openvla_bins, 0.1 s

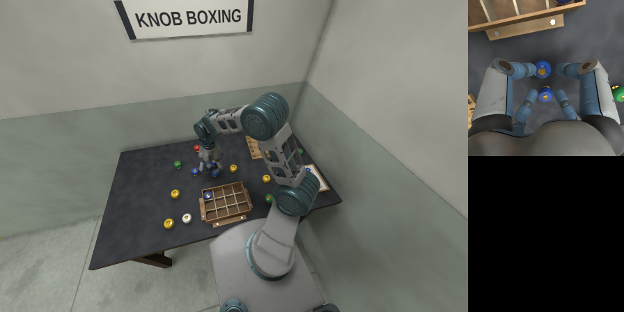R -112 54 814, 0 64 77, -76 -50 41, 54, tips 0 -36 157, 36 0 158, 0 36 157, -36 0 158. Base. Camera 741, 0 -64 -77

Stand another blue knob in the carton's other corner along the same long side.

130 132 131 128 128 128 85 128 128 128 128 128 128 128 128 128 128 128 128 128 128 128
